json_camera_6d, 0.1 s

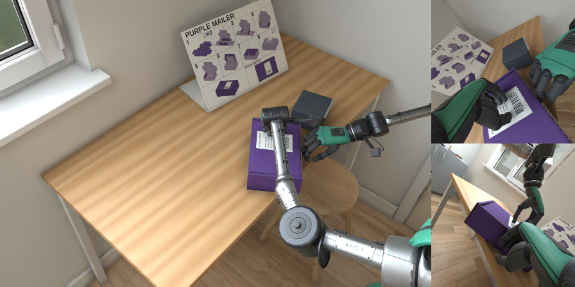R 307 45 1299, -43 62 66, -90 -28 -32, 16, tips 15 32 124, 21 62 126, 4 62 126, -12 63 122, -28 65 109. L 196 -15 1284, 4 68 73, -15 73 -67, 24, tips 15 -27 125, 21 -66 125, 5 -67 125, -12 -67 121, -27 -69 109. Base. Camera 1014, 0 -68 -73
{"right": {"position": [0.307, 0.045, 1.299], "rotation": [0.018, 0.732, -0.682, -0.904, -0.279, -0.324], "gripper": 0.016, "thumb": [0.015, 0.032, 0.124], "index": [0.021, 0.062, 0.126], "middle": [0.004, 0.062, 0.126], "ring": [-0.012, 0.063, 0.122], "little": [-0.028, 0.065, 0.109]}, "left": {"position": [0.196, -0.015, 1.284], "rotation": [0.988, 0.082, -0.128, -0.147, 0.727, -0.670], "gripper": 0.024, "thumb": [0.015, -0.027, 0.125], "index": [0.021, -0.066, 0.125], "middle": [0.005, -0.067, 0.125], "ring": [-0.012, -0.067, 0.121], "little": [-0.027, -0.069, 0.109]}, "base": [0.000, 0.000, 0.000]}

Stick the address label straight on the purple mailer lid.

{"right": {"position": [0.307, 0.045, 1.300], "rotation": [0.018, 0.731, -0.682, -0.904, -0.279, -0.323], "gripper": 0.016, "thumb": [0.015, 0.031, 0.125], "index": [0.021, 0.063, 0.126], "middle": [0.004, 0.062, 0.125], "ring": [-0.012, 0.063, 0.122], "little": [-0.028, 0.065, 0.109]}, "left": {"position": [0.195, -0.009, 1.289], "rotation": [0.989, 0.084, -0.124, -0.147, 0.723, -0.675], "gripper": 0.024, "thumb": [0.015, -0.027, 0.125], "index": [0.021, -0.066, 0.125], "middle": [0.004, -0.066, 0.125], "ring": [-0.012, -0.067, 0.122], "little": [-0.027, -0.069, 0.109]}, "base": [0.000, 0.000, 0.000]}
